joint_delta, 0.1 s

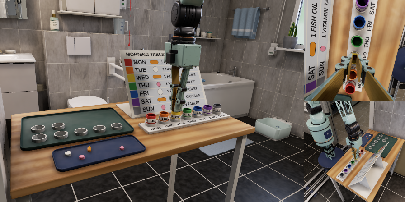R joints 14 43 113 0 25 -104, 720 -174 77, 0 0 -100, -100 1 0, 13. Torso joints 151. Camera 52 356 356, 81 -50 -30, -51 -86 6

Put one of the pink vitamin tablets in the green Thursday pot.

R498497502500501502500
